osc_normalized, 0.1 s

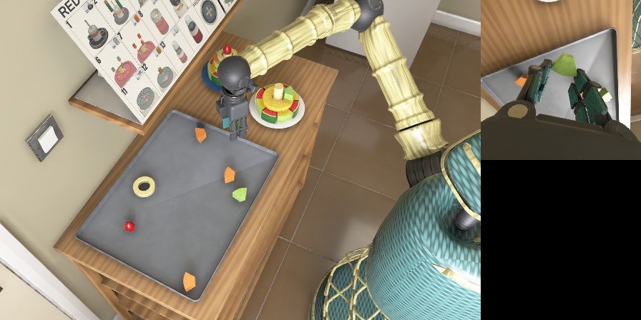R 669 -214 973, 0 0 -100, -63 77 0, 43. Camera 481 570 2036, 11 -53 -84, -97 -22 1

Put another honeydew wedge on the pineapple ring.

[-0.077, -0.122, 0.037, 0.002, 0.001, 0.113, 0.27]
